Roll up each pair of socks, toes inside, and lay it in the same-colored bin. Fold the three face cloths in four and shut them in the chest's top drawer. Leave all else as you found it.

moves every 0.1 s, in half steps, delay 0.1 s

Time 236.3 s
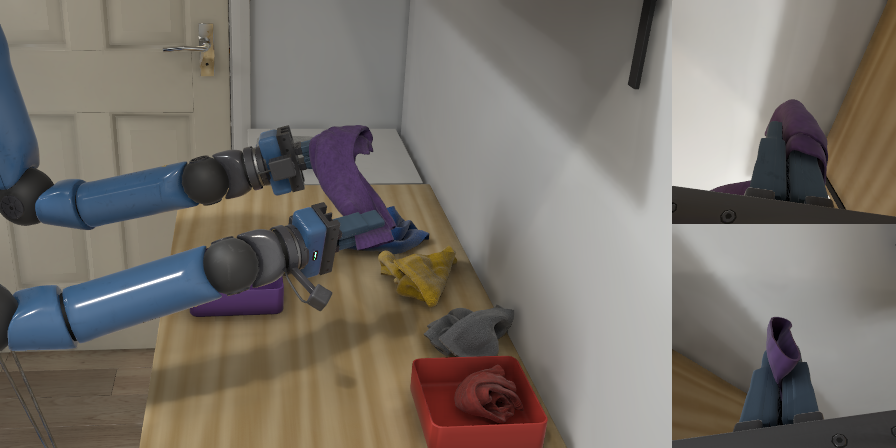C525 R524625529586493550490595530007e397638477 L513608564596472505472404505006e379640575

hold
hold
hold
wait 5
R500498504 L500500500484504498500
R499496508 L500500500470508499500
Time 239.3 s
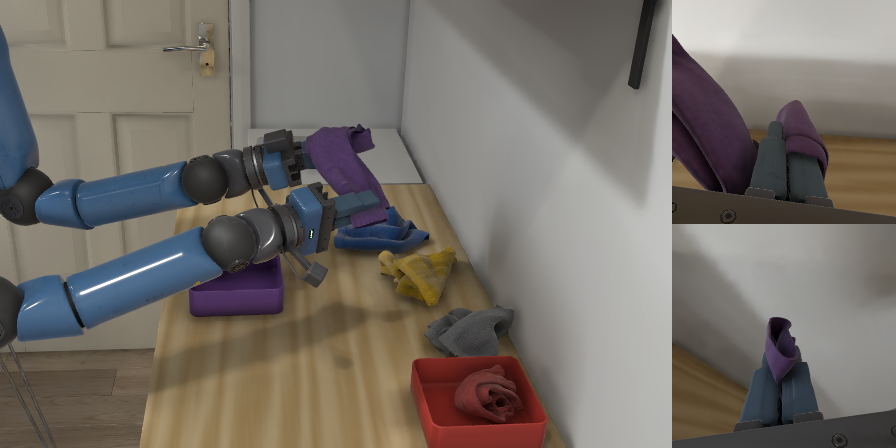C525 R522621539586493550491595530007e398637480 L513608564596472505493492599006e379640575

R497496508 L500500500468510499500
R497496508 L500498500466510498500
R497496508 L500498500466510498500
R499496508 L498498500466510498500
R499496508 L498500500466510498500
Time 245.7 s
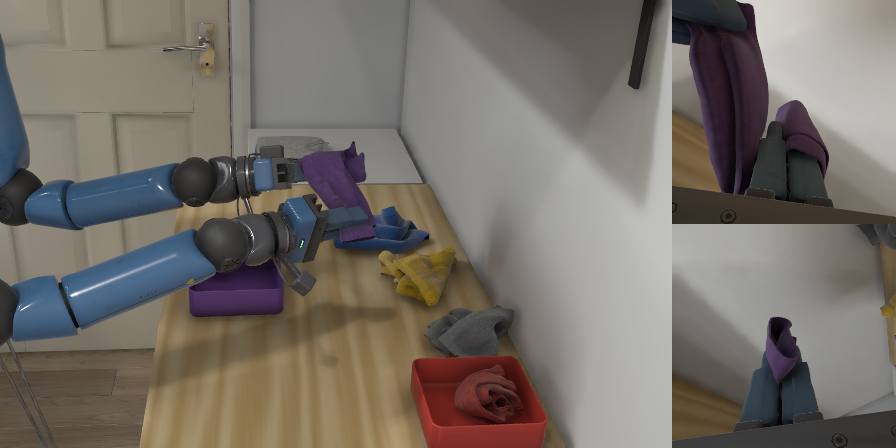C525 R518632544585505553477593528007e396638480 L510620565599489501504539592006e373641576

R492522501499500508500 L494520501499504508500
R492520501499500508500 L494520501499504508500
R492520501501502506500 L494520501499504508500
R492522501501502506500 L494520499499504508500
R490522501499502508500 L494520499499504510500
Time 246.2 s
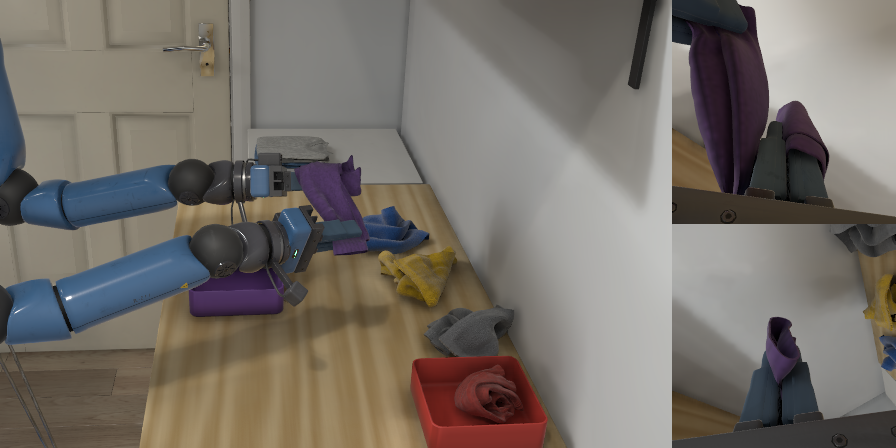C525 R516637544585510552471592528007e394639479 L509625565600496498504540592006e372641576

R490522501499502508500 L494522501499506510500
R490522501501502506500 L494522501499506508500
R488524503501502506500 L492522499499506508500
R488524501501504508500 L492522499499506508500
R490522501501504508500 L494520501499506508500
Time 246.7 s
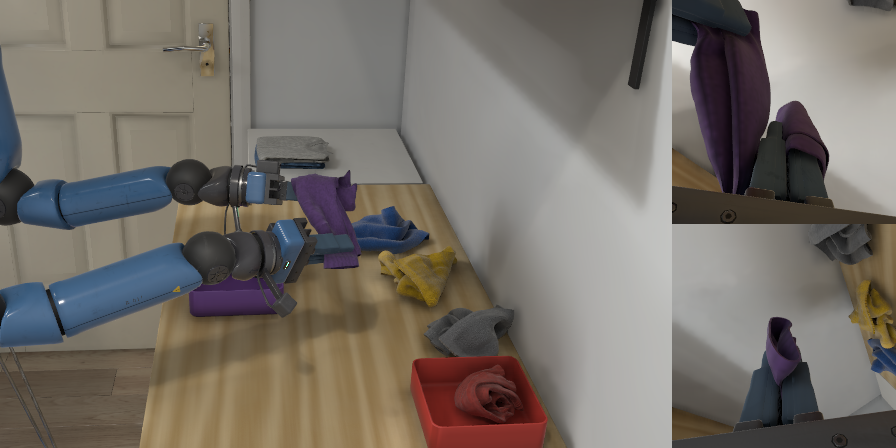C525 R513644544585516551466589529007e392639479 L507631565600504492505541591006e370641577

R492518501 L494516501499506506500
R494514501500500502500 L496512500500504504500
R496508500500500502500
hold
R500500500
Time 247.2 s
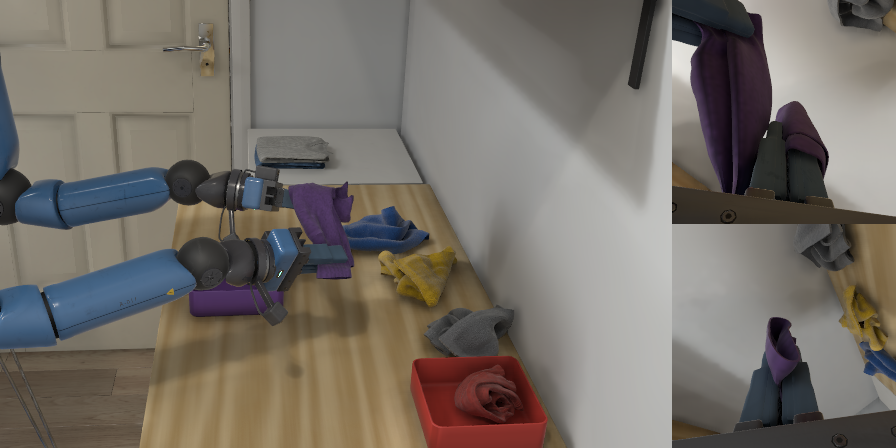C525 R511648545585519549463588530007e390639479 L506635566599509489507541591006e368641577

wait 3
R498500498500500500510
R498500496500500500516
R497502492
R495504487500500500531
R498504484 L498500500
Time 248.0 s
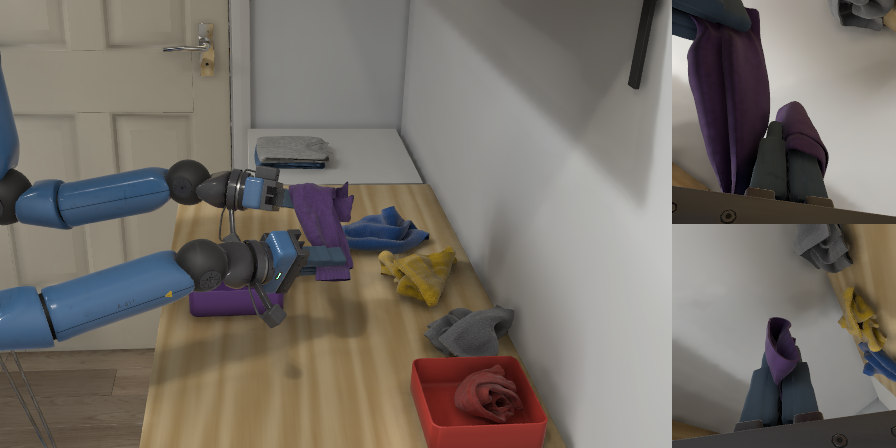C525 R510649543585519549463588530018e389640478 L506635566599509489507541591006e369641577

R500504482500500500532
R500504478496496498500
R501506474494490495514
R501508468491484493500
R502508464489480491500
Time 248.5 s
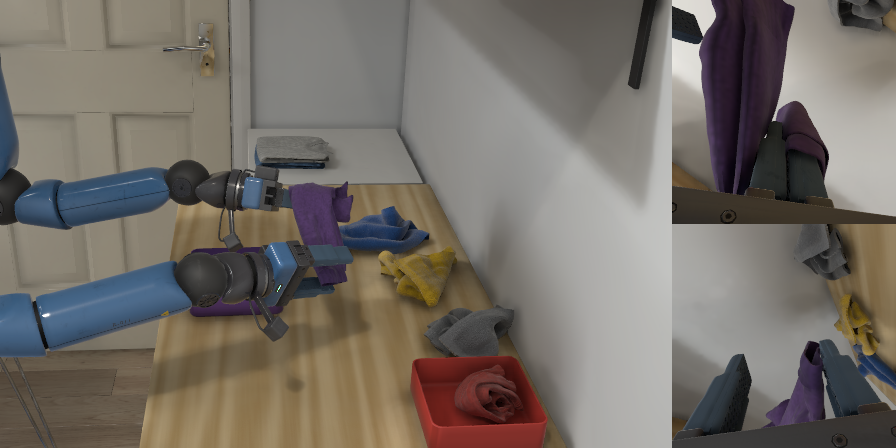C525 R511651536582519555464590523061e388640475 L506635566599509489507541591006e368641577

R502506466487476489509
R501502474487474487500
R497498488491470487504
R494492499495468491500
R491484507497466494504
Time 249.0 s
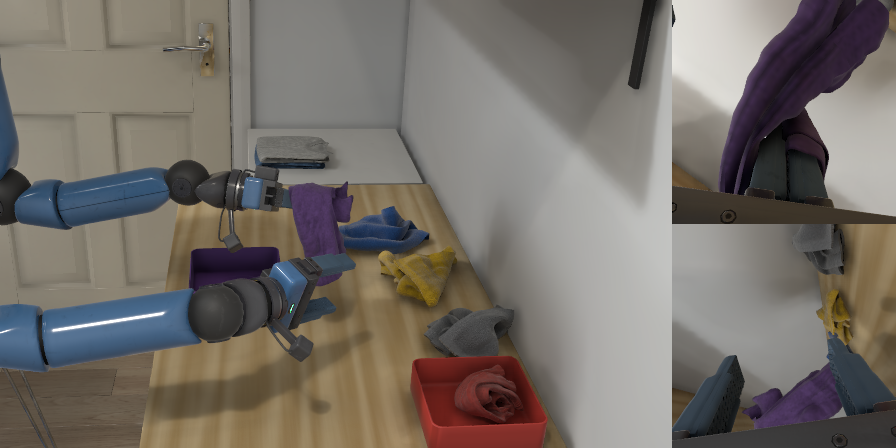C525 R510651530569517571469595507074e391640474 L506635565599509489507541591006e368641577

R489476511499466494500
R489468513501466494504
R486462515498466496500
R484456520498466496504
R483450526499466494500
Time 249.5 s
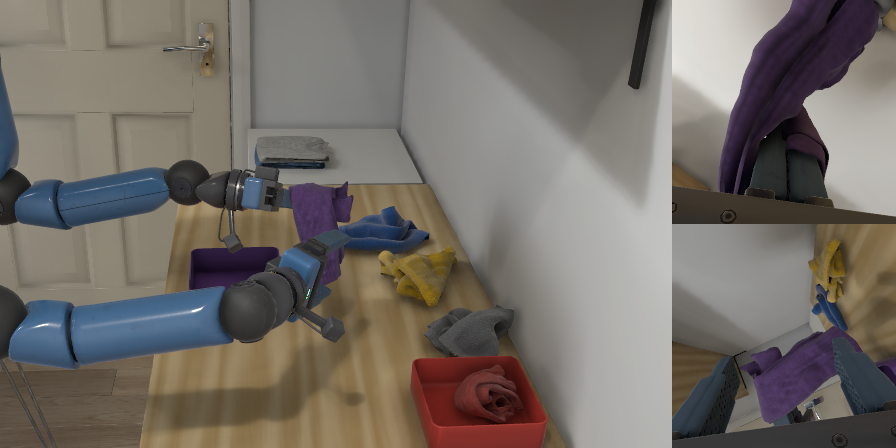C525 R507643534543515589474596497086e401637473 L506635565599509489507541591006e368641577

R485450527498470496500
R487460525500478498500
R490474517500486498500
R495488508
R498496502500498500500
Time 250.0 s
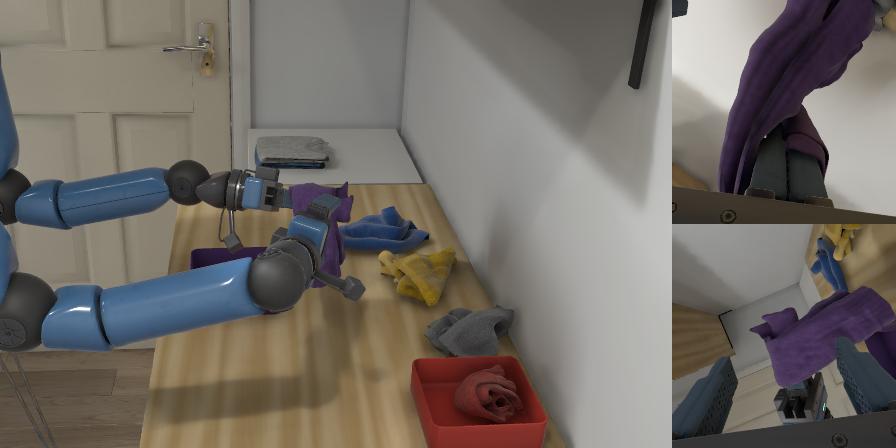C525 R504633540524514596478597491086e410634474 L506635566599509489507541591006e368641577

hold
hold
hold
hold
hold
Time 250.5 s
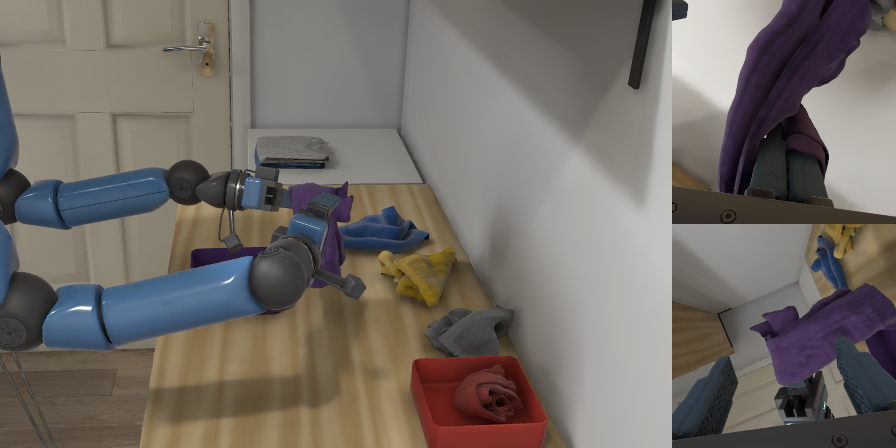C525 R504633540524514596478597491086e411634474 L506635566599509489507541591006e368641577

hold
hold
hold
R498500516502496496500
R498502534503490490500
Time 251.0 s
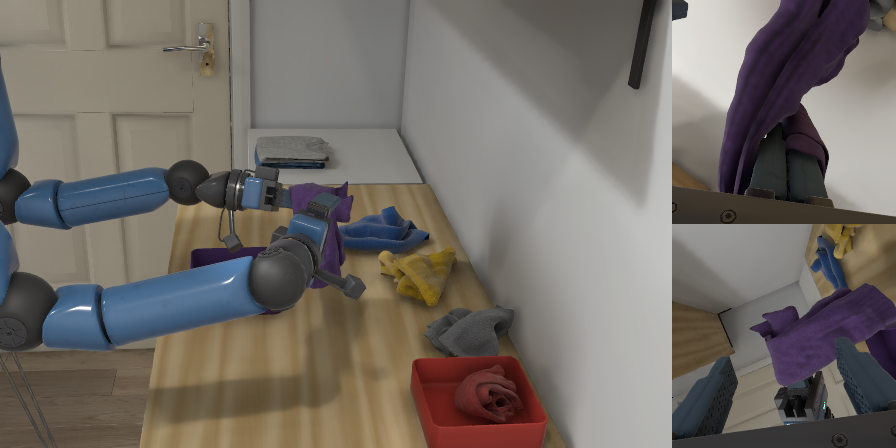C525 R504633541523513597479597492086e411633475 L506635565599509489507541591006e368641577

R499500548503484486500
R498500558504482484500 L500500500498502500500
R500500558503488490500 L500500500492500501500
R502498555502494496500 L500500500488498503500
R505496549500498498500 L500498500486500502500
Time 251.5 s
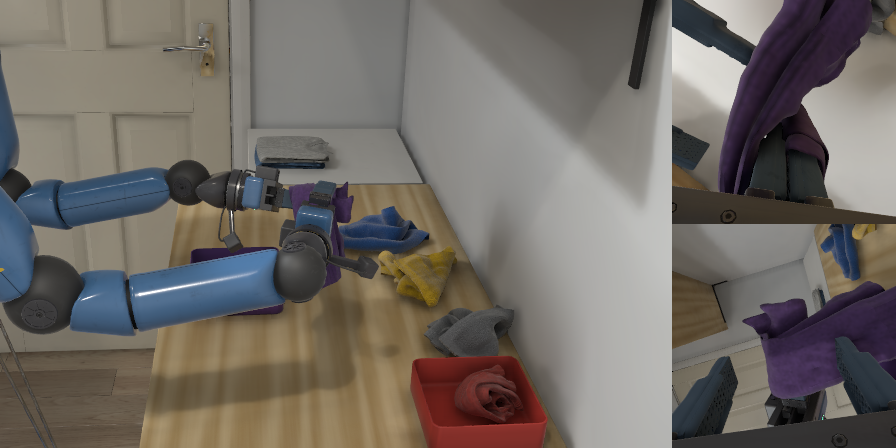C525 R504633556512508599490599493086e419629480 L506635566599509488506546588006e368641577

R505496545 L500498500484500502500
R507496545 L500498500480498502500
R509500543 L498500500475498503500
R512498539 L498500500472498503500
R512498534500500500497 L500500500472496503500
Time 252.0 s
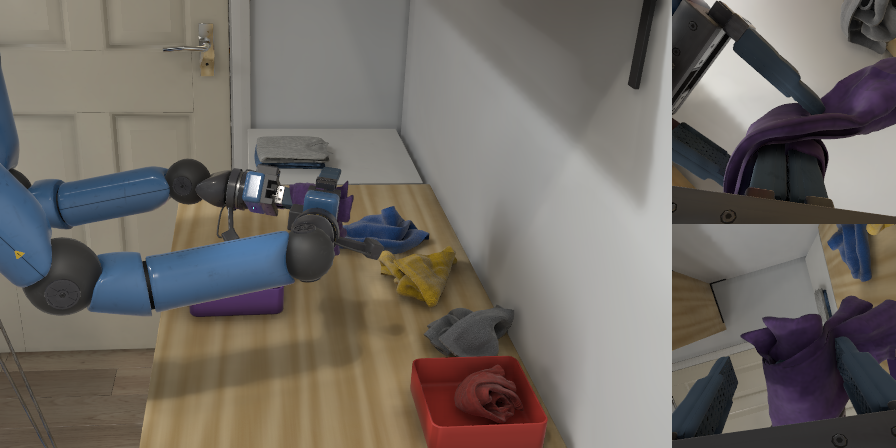C525 R506633568512508599490599493086e423626486 L506635566599509488504564577006e368641577

R516500520 L500500498477498504500
R519502506 L500498498482498502500
R520500500 L500498500486498500500
R516502498 L500500500490500501500
hold
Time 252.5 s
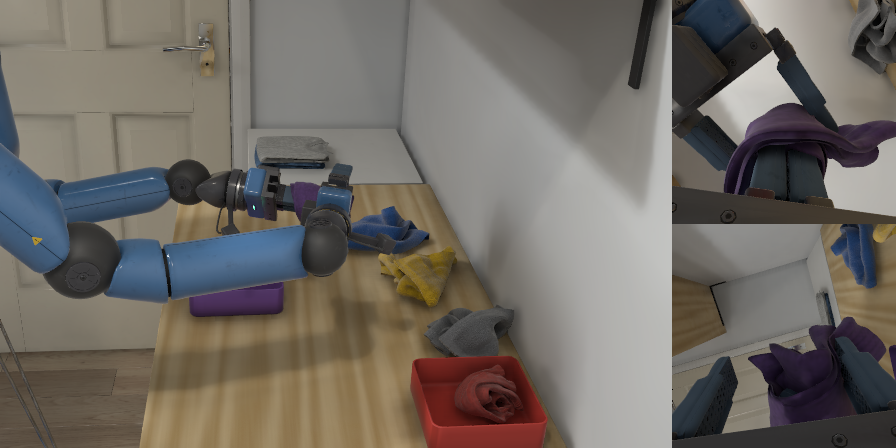C525 R511633571512508599491599493086e428622488 L506635565599509488501575566006e369641577

R500500500500500500495
hold
hold
hold
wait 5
R500502500500500500495
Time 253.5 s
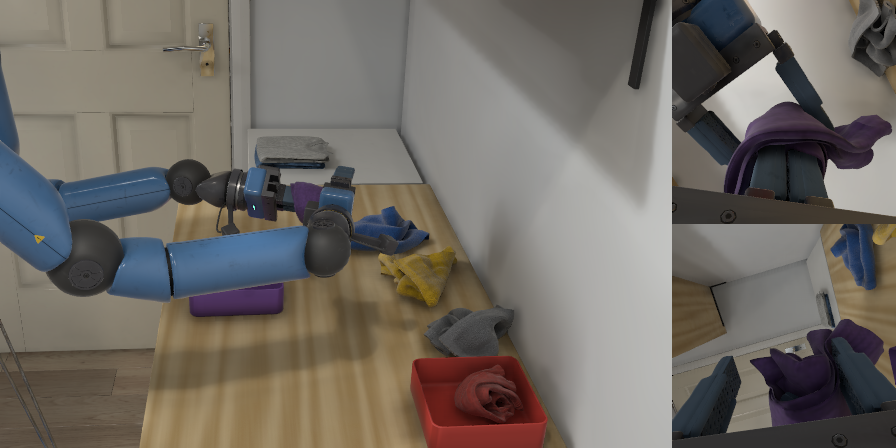C525 R511633571512508599490599493081e428621488 L506635566599509488501576565006e369641577

R500506500
R500506500
R500508500
R498506500500500500495
R498506500
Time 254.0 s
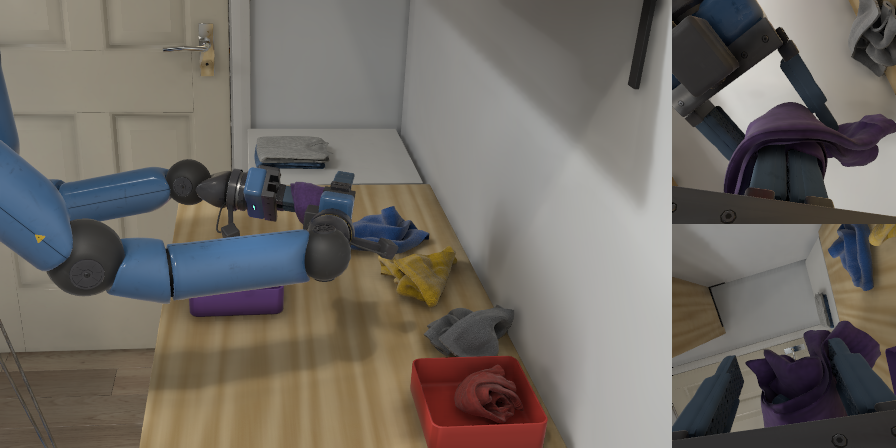C525 R511635571512508599490599493071e429621488 L506635566599509488501576565006e369641577

R498506500498500500495
R498504500
R500502500500500500495
hold
R500500500500502500495
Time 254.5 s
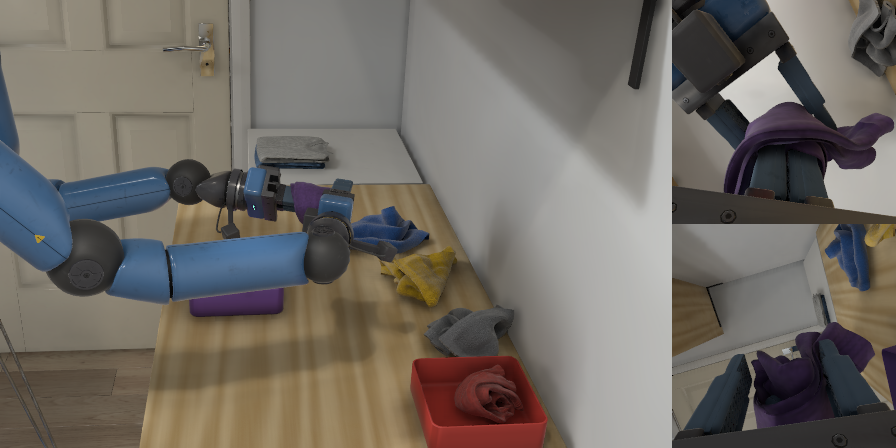C525 R511636571512509599490599492061e429621488 L506635566599509488501576565006e369641577

hold
R498498500500500500495
hold
R500498500500500500495
hold
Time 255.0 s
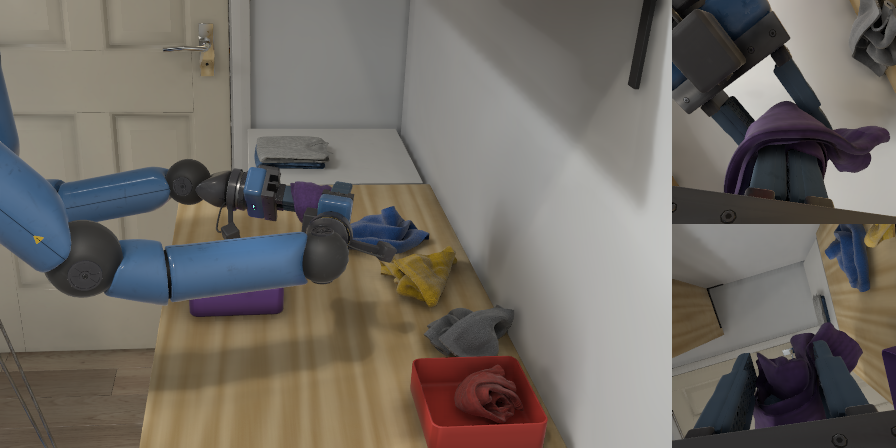C525 R511636571512509599490599492046e428622488 L506635565599509488501576565006e369641577

R500498500500500500495
hold
R498498500500500500495
hold
R498498500500498502495
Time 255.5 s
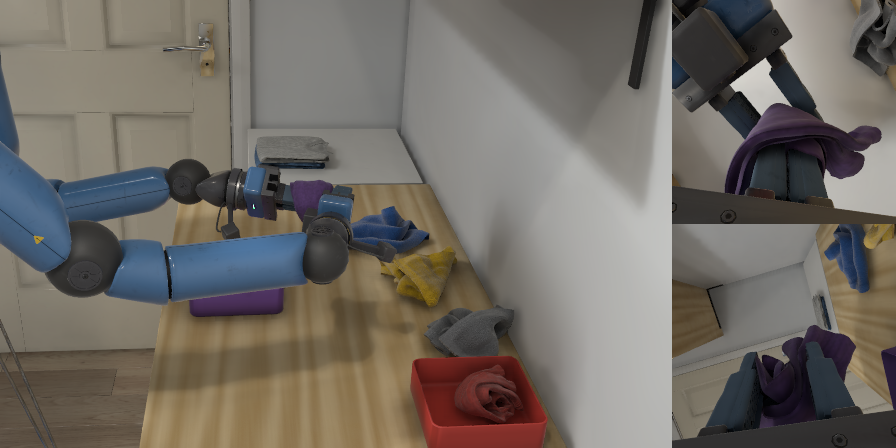C525 R511637571513509599491599492039e428622488 L506635566599508488501576565006e368641577

hold
R498496500502500500495
hold
R498496502500500500495
hold
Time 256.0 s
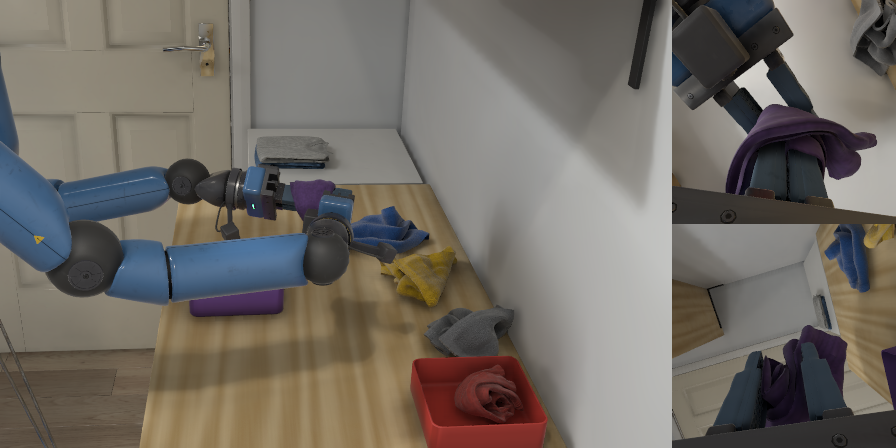C525 R511637571512509599490599492028e428621488 L505635566599508488502576565006e368641577

R498496502500500500495
hold
R496496502502498502495
hold
R496496502500500500495
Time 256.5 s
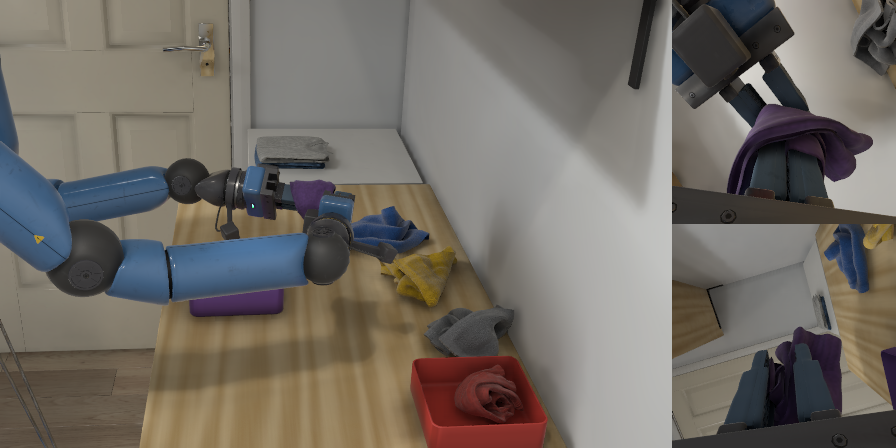C525 R511637571512509599490599492021e429621488 L505634566599508488502576565006e368641577

R496496502500500500500
R496496502502498502495
hold
R496496502500500500495
R496494502500500500500
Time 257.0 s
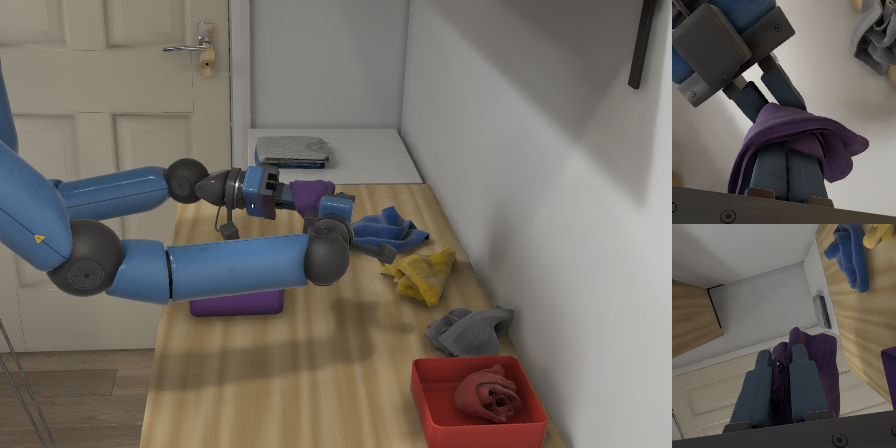C525 R511637570513509599491599492015e428621488 L505634566599508488502576565006e368641577

hold
hold
R496496502502498502495
L504508498502500502507
R498496502500500500504
R496494504500500500500
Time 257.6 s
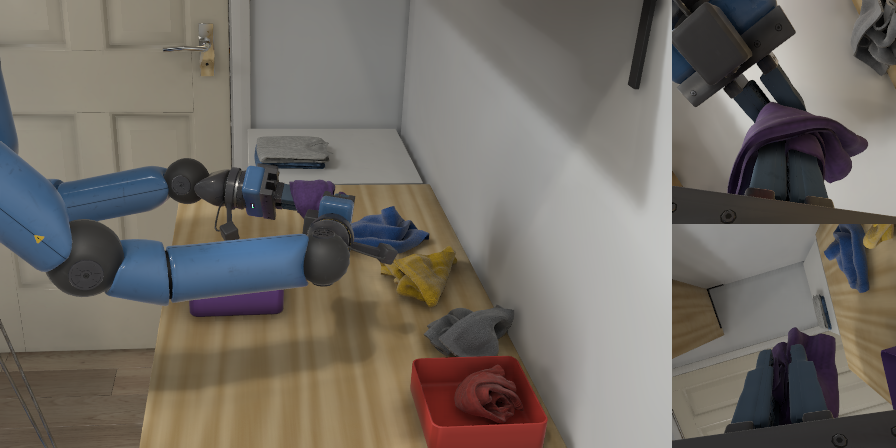C525 R511637570512509599490599492014e428621488 L505634566599508488502576565006e368641577

R496494504 L502506500
hold
hold
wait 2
L498506500
L494506499
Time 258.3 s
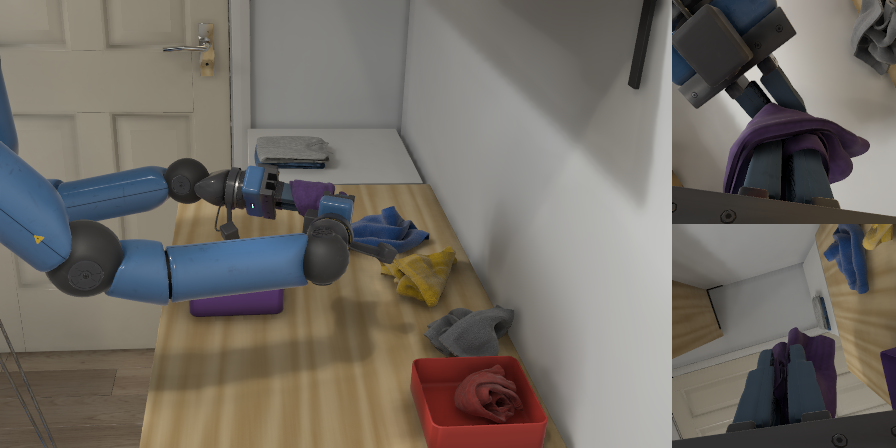C525 R511637571513509599491599492013e428621488 L505634566599508488502576565012e368641577

L494506501
L494506501
hold
L498506500500500502500
hold
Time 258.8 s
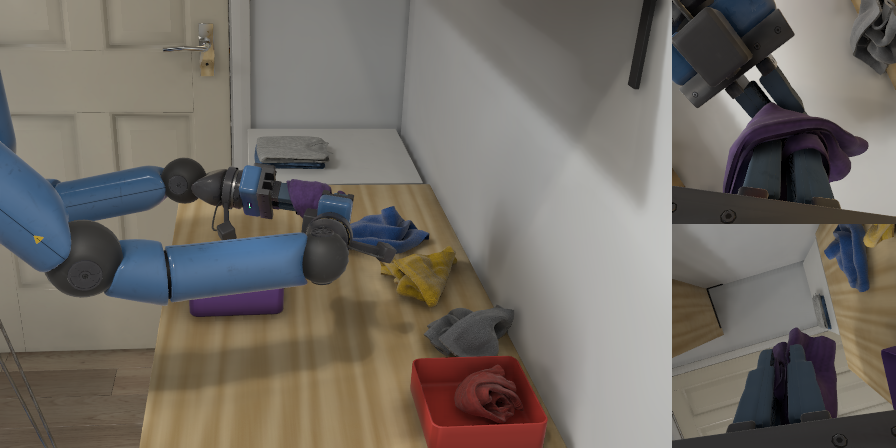C525 R511637571512509599490599492013e428622488 L504634566599508488502576565012e367641577

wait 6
L496502500
L492498499
L488498501
L486498500
L482498502
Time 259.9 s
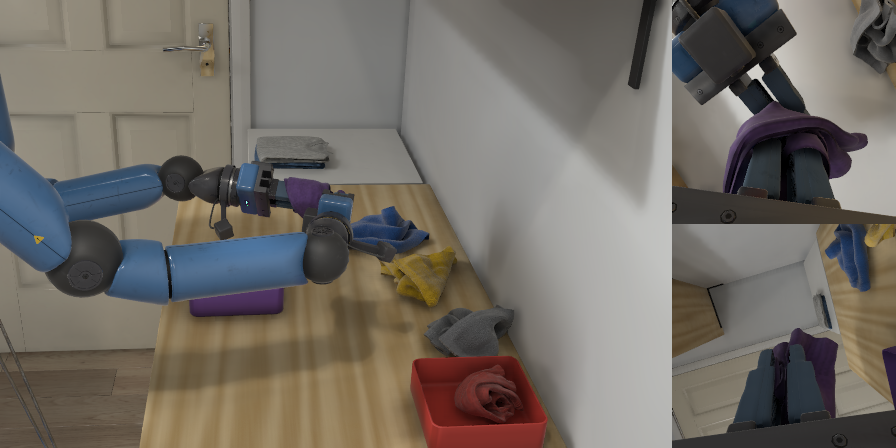C525 R511636571512509599490599492013e428622488 L502633566599508488502576565012e365641577

L478498502
L474500501
L470500503
L465496504
L463496504
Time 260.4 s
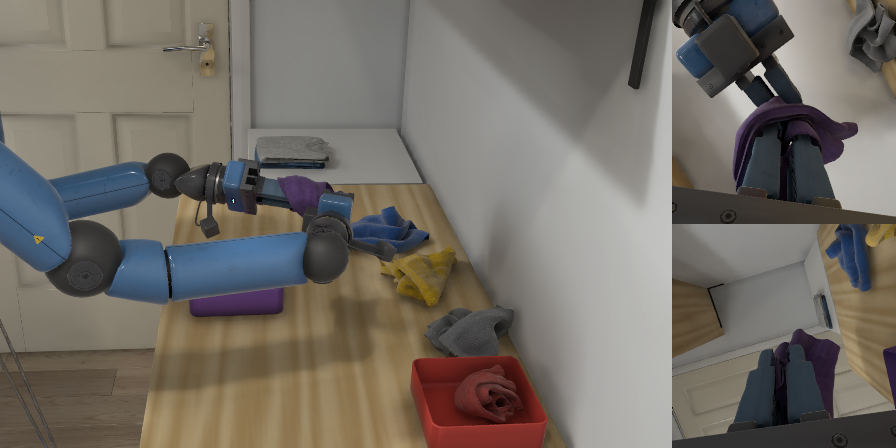C525 R511636571512509599490599492012e428621488 L495633567599509488501576565013e358641578

L464496502
L463496504
L463496504
L461496504
L465496504
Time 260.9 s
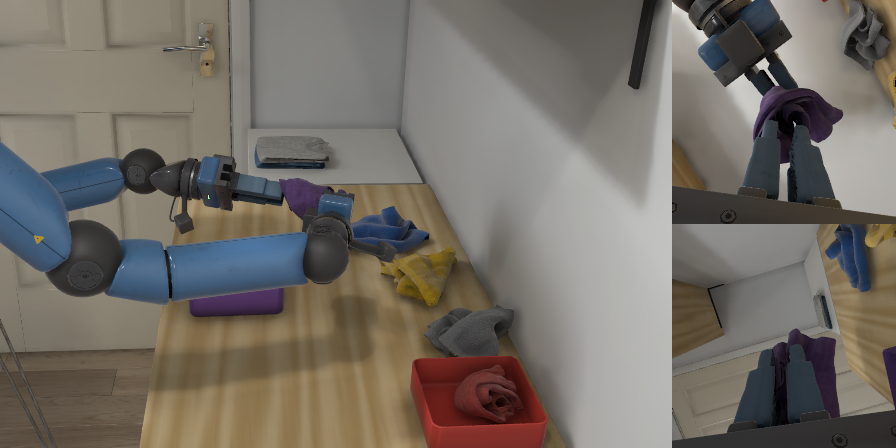C525 R511636571512509599490599492012e428621488 L486632568599509488501576565013e350640578

L474496503
L486498500
hold
L500500500
hold
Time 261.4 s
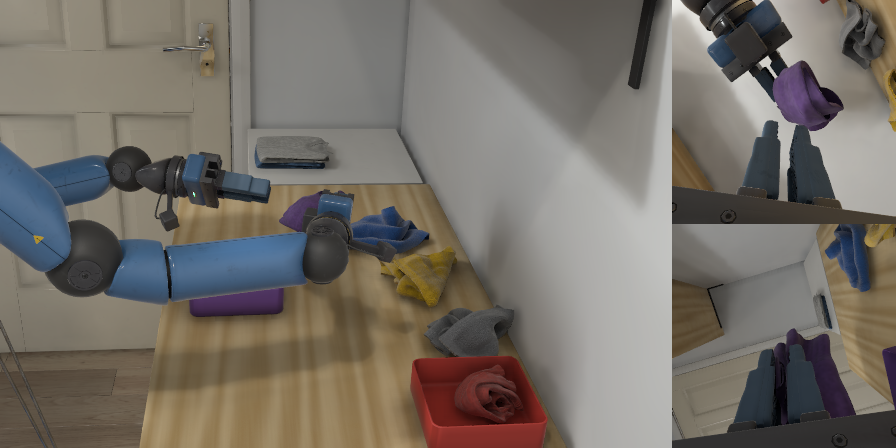C525 R511636571512509599490599492012e428621488 L481631568599509488501576565013e344639578

hold
hold
hold
hold
hold
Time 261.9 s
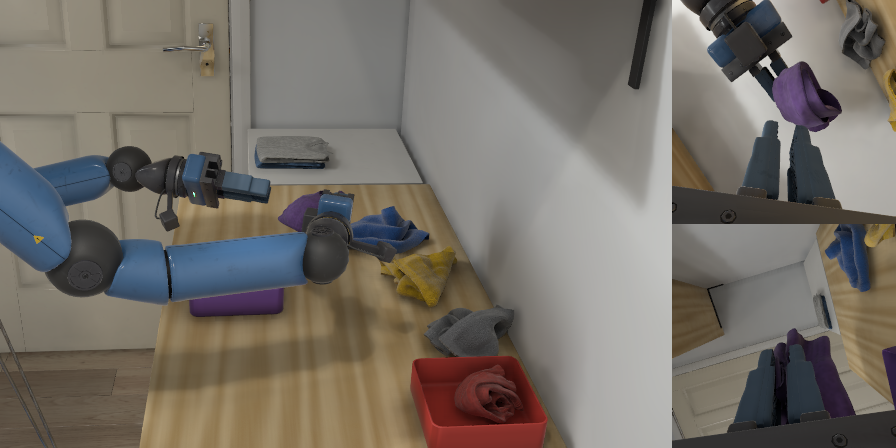C525 R511636571512509599490599492012e428622488 L481631568599509488501576565013e344639578

hold
hold
hold
hold
hold
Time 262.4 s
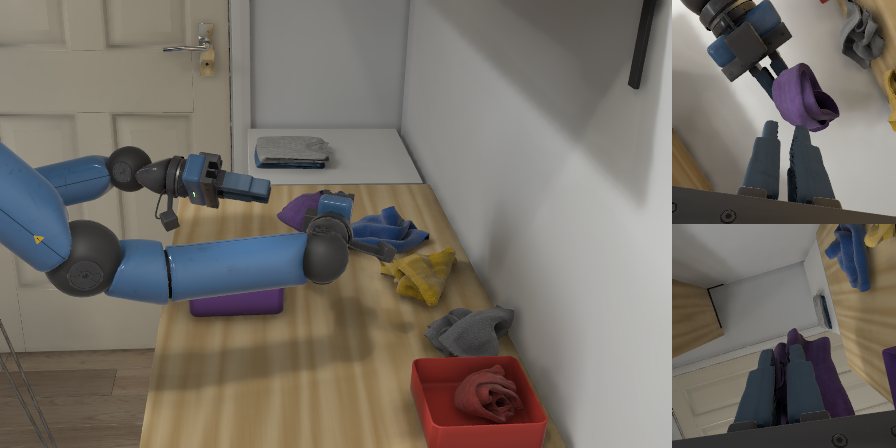C525 R511636571512509599490599492012e428622488 L481631568599509488501576565013e344639578

hold
hold
hold
hold
hold
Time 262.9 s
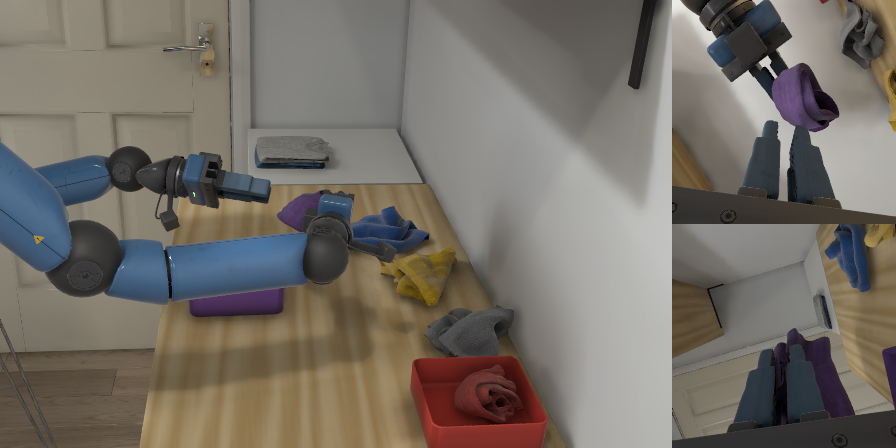C525 R511636571512509599490599492012e428622488 L481631568599509488501576565013e344639578

R498500500500500500504 L498500502
R498500500498504504500 L496504516506504503500
R498502498493508505500 L493508531512508505500
R494504497489512507500 L487510547517512508500
R492504499487516511500 L484512559523516509500
R490506499487518513500 L483512563525520509500
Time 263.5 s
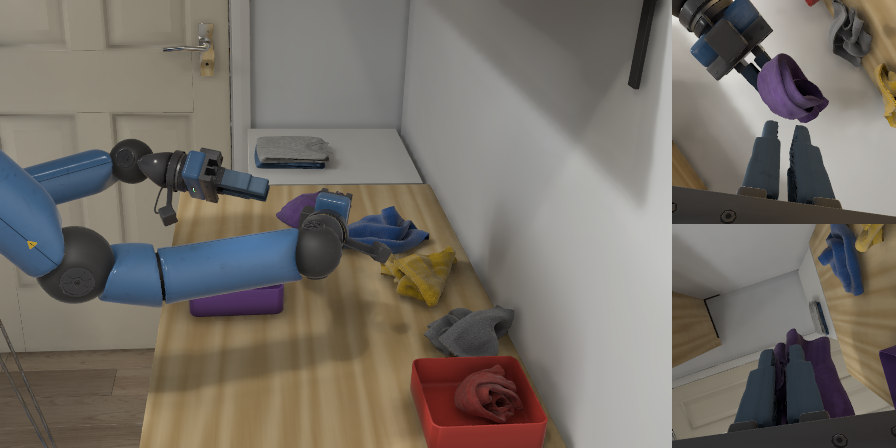C525 R510637570519516597484598487012e423626487 L479634576597515482503569573013e345639574

R490506497487520511500 L483514561525520509500
R488508497487520511500 L486516559525520509500
R488508497487518513500 L486518555525520509500
R486510497487518513500 L486518553525518509500
R484510498487518513500 L487520549525518511500
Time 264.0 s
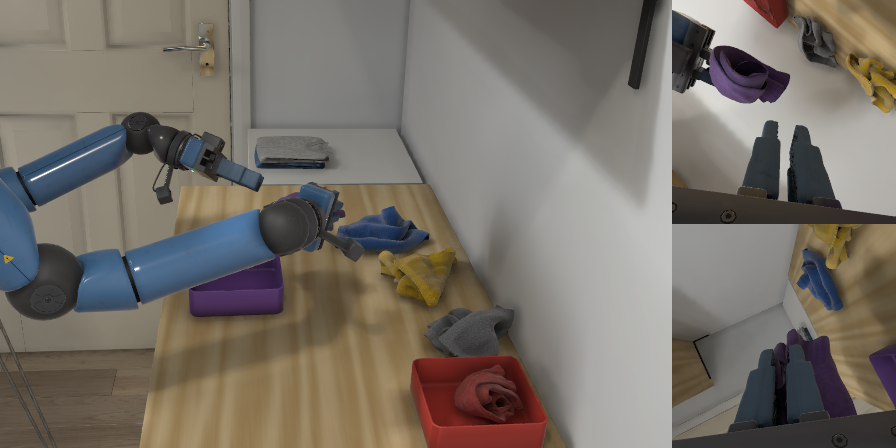C525 R507639570532529590472594480012e415630487 L475637591591527470512552584013e353640572

R484510498487518513500 L485520545525518511500
R482512500487518513500 L485520543525518509500
R477514506487518511500 L486520541525518509500
R473514511485518510500 L486522541525518511500
R470516515487520513500 L486524541525518511500
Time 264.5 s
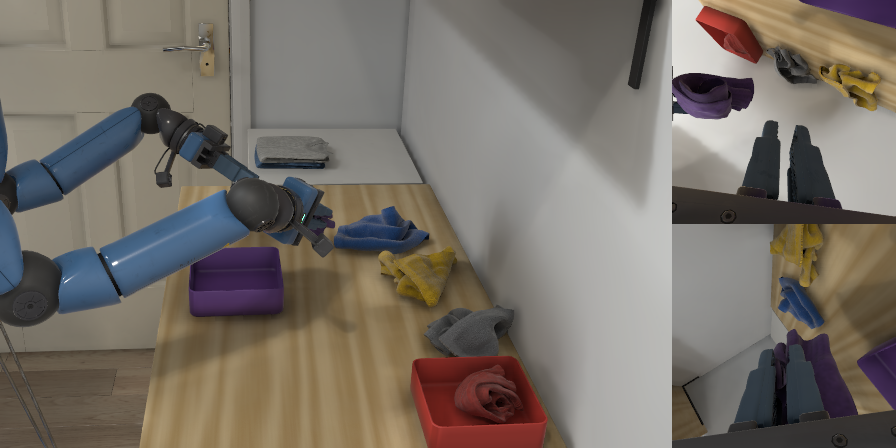C525 R502643570544546577456586474012e407633488 L471644605581545463526530592013e365641579

R468520519487520513500 L488524539525518511500
R467522523487518513500 L488524537525520511500
R465520526487518513500 L486524535525520509500
R463524528485518512500 L486524535525518509500
R463524528485518512500 L488524533525518509500
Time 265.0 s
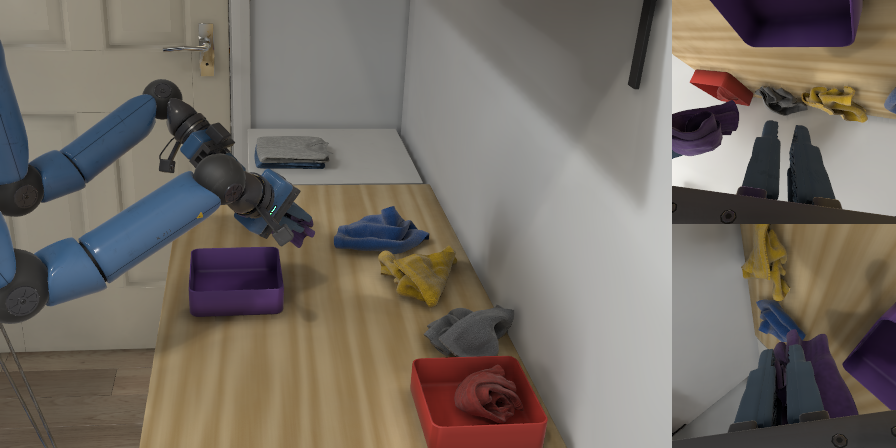C525 R492648576550561562442576473012e402634493 L467651616569561461541511591013e372640586

R465524526487518513500 L489524531525518511500
R465526526487518513500 L489524529525518511500
R465528524487518513500 L489526527525518509500
R468526521487520513500 L489526525525518509500
R472526519487520513500 L489524523525520511500
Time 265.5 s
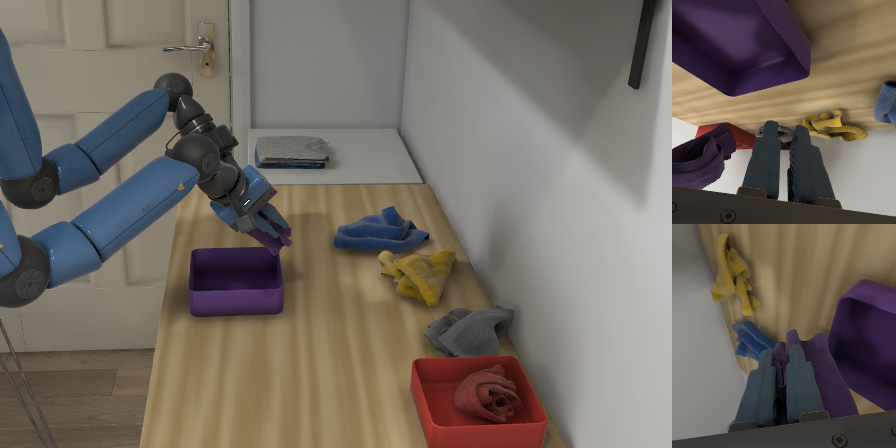C525 R483656584552573543429566475012e401632501 L464658624557575467556494582013e377639591

R472528515487518513500 L490522521525520511500
R474530513487518513500 L490524521525518509500
R477532512487518513500 L490526519525518509500
R477532512487518513500 L490524519525518509500
R477536512487518513500 L490522517527518509500
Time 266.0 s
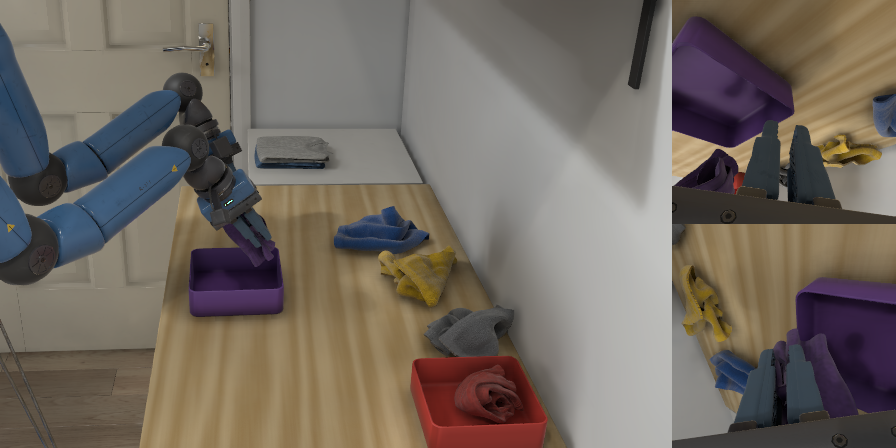C525 R476664588549584524418554481012e402628510 L461665630544587477571482568013e379638592

R479538510487518513500 L492522515527518509500
R479536510487518513500 L492524515523518509500
R483530508489514511500 L493520511519516508500
R489522505491510507500 L495512508513510505500
R494510501 L498506502508504503500
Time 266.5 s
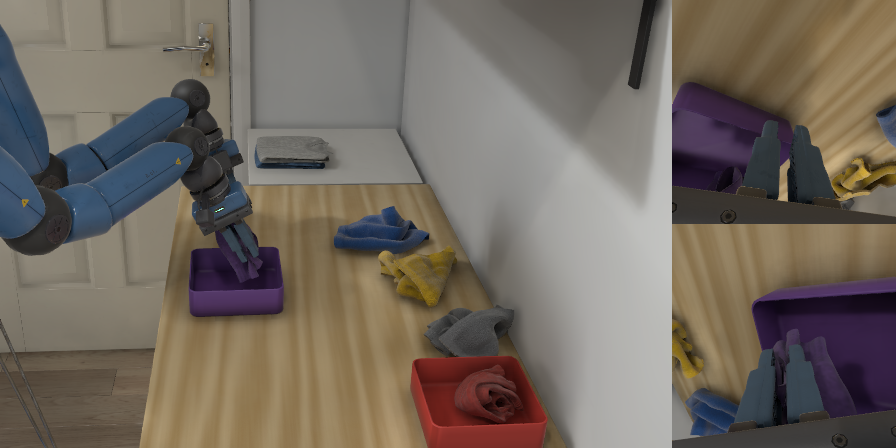C525 R471673590543590507411544488012e404622518 L459670634534593489582475551013e380639591

hold
hold
hold
hold
hold
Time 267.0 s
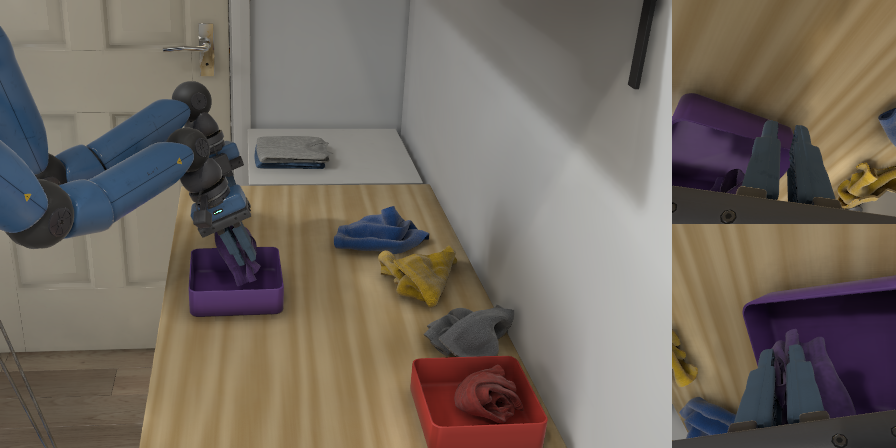C525 R470675590542591505410542490012e404621519 L459671634533594492584475549013e379639591

hold
hold
R510510501500500496500
R522522502501502492500
R528530501501502488500
R526534503504500484500
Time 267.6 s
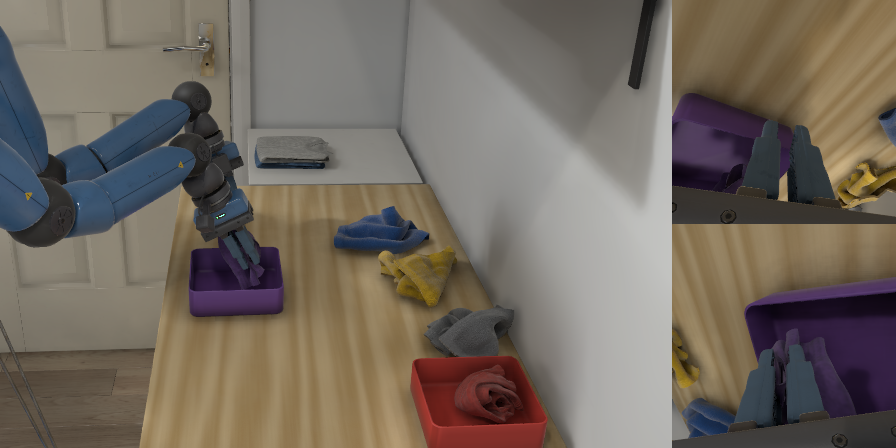C525 R472677590545589505411545490012e405621520 L459671634533594492584475549013e379639591

R512532501503500488500
R496528500501500494500
R486524498
R480522496
R476518497500500504500
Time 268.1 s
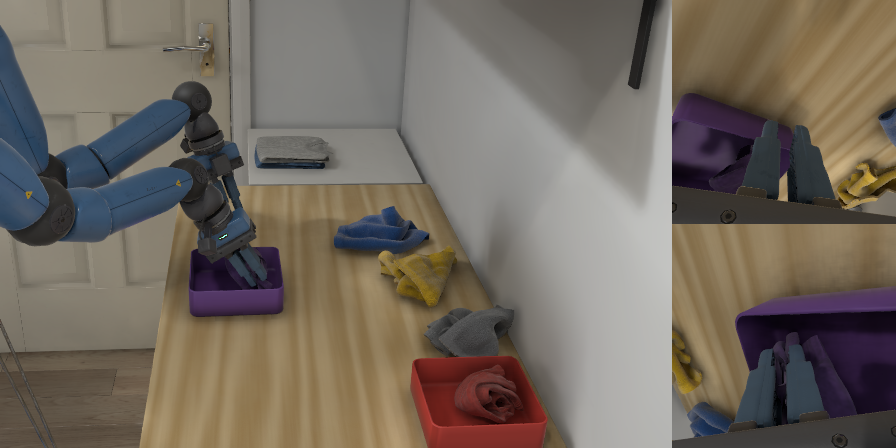C525 R474686591553585506416553491012e403621519 L459671634533594492584475549013e379639591

R476516497499500506500
R472514497499500510500
R470512497499500512500
R470510497499500512500
R468510495498500514500
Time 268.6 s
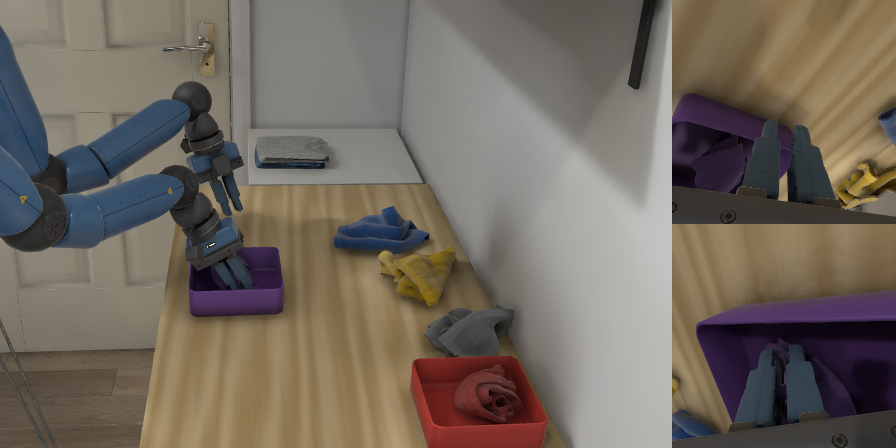C525 R467691590546589505412546490012e401623518 L459671634533594492584475549013e379639591

R466510496498500518500
R464510496497500524500
R466508496497500528500
R468506497497500528500
R470504497497500528500
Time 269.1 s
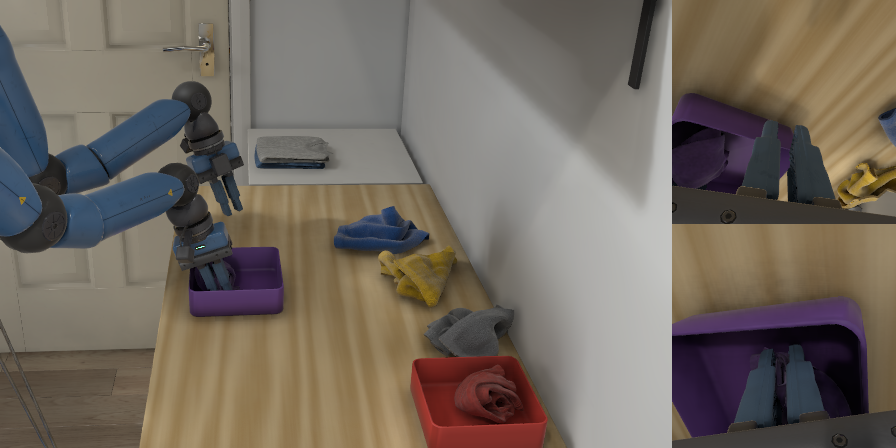C525 R458693589530595503405530489012e402622519 L459671634533594492584475549013e379639591

R472504497497500530500
R478502498497500526500
R486500498498502520500
hold
R498498500500500504500
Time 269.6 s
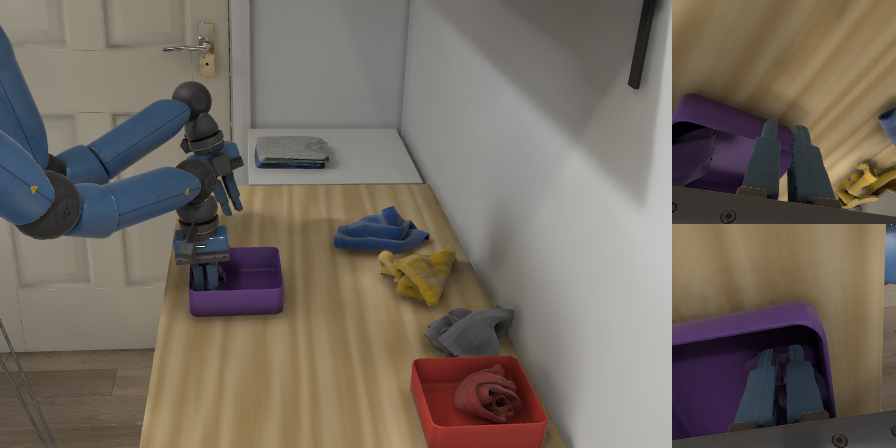C525 R452694588506600501401506490012e407618522 L459671634533594492584475549013e379639591

hold
hold
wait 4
R500500500500500500510
R500500500500500500511
R502500500
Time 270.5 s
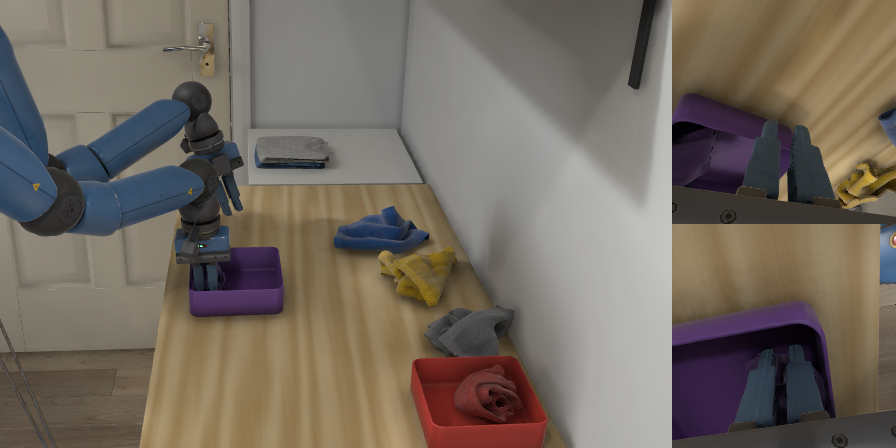C525 R451694588505600500401505490012e407618522 L459671634533594492584475549013e379639591

R504500500500500500509
R506498501
R508498501500500500508
R508500501
R508500499500500500508
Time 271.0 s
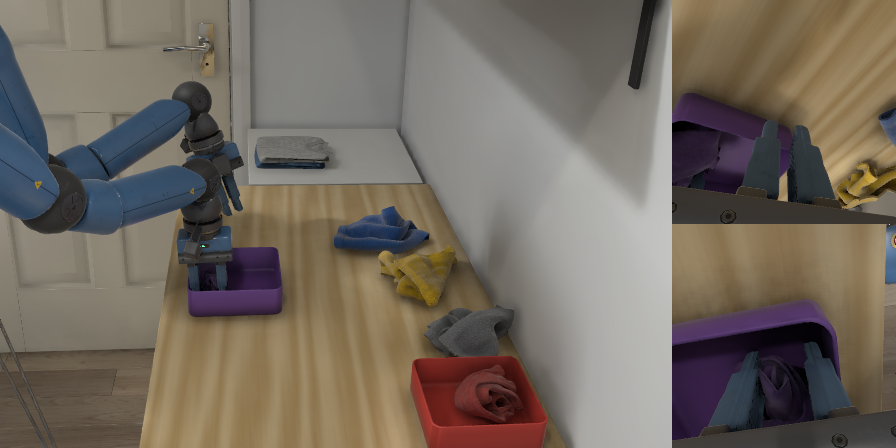C525 R453694588505600500401505489038e408617523 L459671634533594492584475549013e379639591

R510498499
R510496499500500500506
R508496497
R506496497
R503490494
